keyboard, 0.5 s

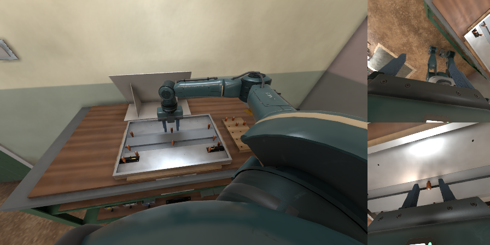R -61 432 436, 0 100 0, 99 0 15, 49. L -384 116 -4, 0 100 0, 78 0 63, 110. Base. Head -39 42. Camera 488, 0 67 74, 100 0 0

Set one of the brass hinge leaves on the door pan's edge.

R> d17 r35 s2
